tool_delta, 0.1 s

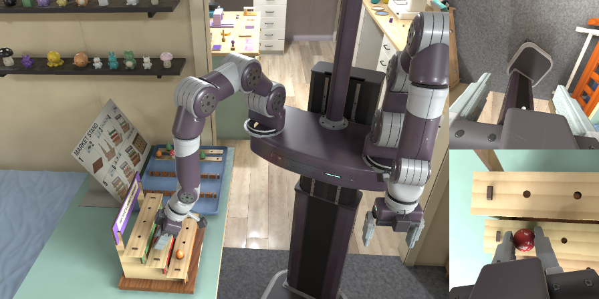R -234 904 780, -48 88 -6, -12 0 99, 31. L 377 742 625, 0 100 0, -100 0 9, 94. Base. Camera 1054, -2 59 81, 100 4 0

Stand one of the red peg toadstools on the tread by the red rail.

R498500504500500500469 L500500500 B500500500
